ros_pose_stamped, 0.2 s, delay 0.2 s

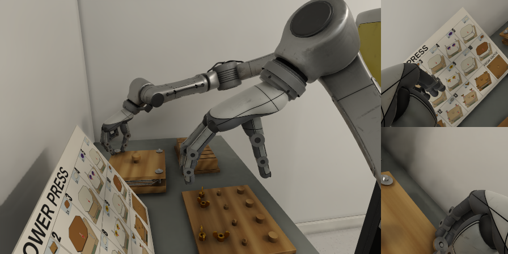R 820 -246 81, 0 0 -100, 92 39 0, 18, tips 16 32 134, 25 67 136, 7 66 135, -11 47 60. L 520 218 257, 0 0 -100, -100 0 0, 104, tips 9 10 133, 25 -112 135, 6 -113 135, -11 -113 131. Base. Camera 599 571 454, -5 -94 -33, -100 5 2
right_pose: {position: {x: 0.8205, y: -0.2462, z: 0.0806}, orientation: {x: -0.552, y: -0.834, z: 0.001, w: 0.000}}
right_gripper: {position: 0.0179}
right_thumb: {thumb_x: 0.0156, thumb_y: 0.0324, thumb_z: 0.1343}
right_index: {index_x: 0.0254, index_y: 0.0672, index_z: 0.1356}
right_middle: {middle_x: 0.0069, middle_y: 0.0657, middle_z: 0.1354}
right_ring: {ring_x: -0.0107, ring_y: 0.0470, ring_z: 0.0600}
left_pose: {position: {x: 0.5201, y: 0.2180, z: 0.2572}, orientation: {x: 0.707, y: -0.707, z: -0.001, w: 0.001}}
left_gripper: {position: 0.1037}
left_thumb: {thumb_x: 0.0088, thumb_y: 0.0100, thumb_z: 0.1331}
left_index: {index_x: 0.0249, index_y: -0.1124, index_z: 0.1349}
left_middle: {middle_x: 0.0065, middle_y: -0.1126, middle_z: 0.1353}
left_ring: {ring_x: -0.0113, ring_y: -0.1132, ring_z: 0.1313}
base: {forward: 0.0000, left: 0.0000, turn_left: 0.000}

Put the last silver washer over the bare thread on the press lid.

right_pose: {position: {x: 0.8204, y: -0.2463, z: 0.0798}, orientation: {x: -0.551, y: -0.834, z: 0.001, w: 0.000}}
right_gripper: {position: 0.0221}
right_thumb: {thumb_x: 0.0150, thumb_y: 0.0297, thumb_z: 0.1341}
right_index: {index_x: 0.0255, index_y: 0.0698, index_z: 0.1355}
right_middle: {middle_x: 0.0069, middle_y: 0.0685, middle_z: 0.1352}
right_ring: {ring_x: -0.0107, ring_y: 0.0463, ring_z: 0.0602}
left_pose: {position: {x: 0.5201, y: 0.2179, z: 0.2572}, orientation: {x: 0.707, y: -0.707, z: -0.001, w: 0.002}}
base: {forward: 0.0001, left: 0.0000, turn_left: 0.000}
